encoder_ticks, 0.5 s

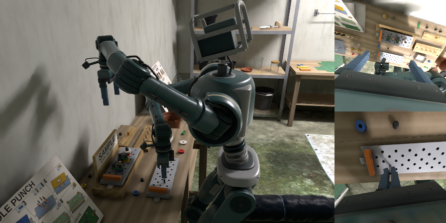R joints 79 -6 -104 104 76 -81 103, 252 102 66, -1 -1 -100, 16 -99 1, 7. L joints 128 22 -103 81 -56 97 -122, 460 83 408, 0 0 -100, 0 -100 0, 110. Torso joints 416. Base. Camera 50 1035 781, 17 -90 -40, -98 -18 -2
2944,1978,868,3233,2917,1125,3222,7,3500,2293,873,2970,1411,3153,655,110,416,0,0,2048

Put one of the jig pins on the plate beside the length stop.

2921,1977,842,3220,2888,1143,3221,0,3500,2293,873,2970,1411,3153,655,110,416,0,0,2048
